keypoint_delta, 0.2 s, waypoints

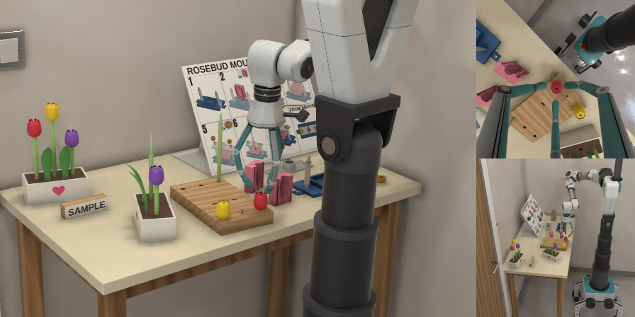R 82 694 1665, 0 100 0, -61 0 -79, 43, tips 0 -28 199, 24 14 200, -24 14 199. Camera 785, 1 36 93, 100 -4 0

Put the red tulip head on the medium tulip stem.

R497520500503500503498500496t500501500i500500500m500500500
